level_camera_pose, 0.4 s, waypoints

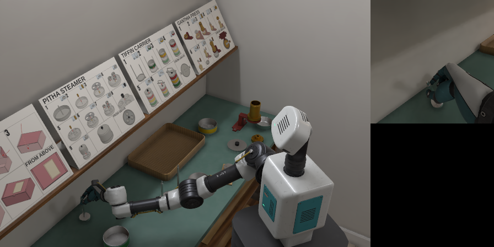R -458 1341 1344, -77 63 -11, -14 0 99, 6, tips 15 32 125, 15 63 125, 6 43 75, -10 40 67, -22 39 60. Base. Camera 1457, 0 57 82, 100 0 0
R385835586423563489486500599006t500500500i500500500m500500500r500500500l500500500 B500500500

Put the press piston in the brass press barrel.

R385835586423563489486500599000t500506500i501494500
